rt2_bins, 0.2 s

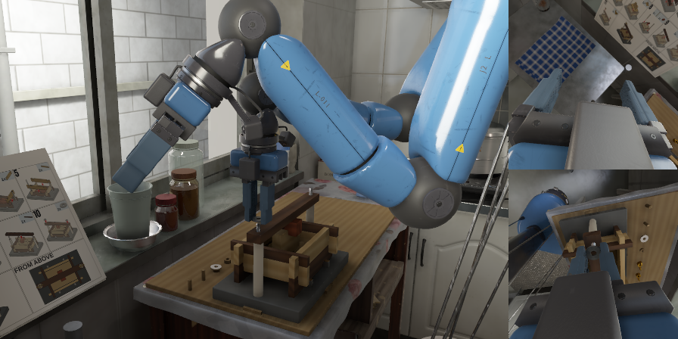R 441 169 202, 0 0 -100, 100 -5 0, 22. L 475 465 355, 55 34 -76, 53 -85 0, 94. Base. Camera 97 915 496, 42 -88 -24, -90 -43 1

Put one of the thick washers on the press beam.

0 128 128 125 128 128 128 254 128 128 128 128 128 128 0 128 128 128
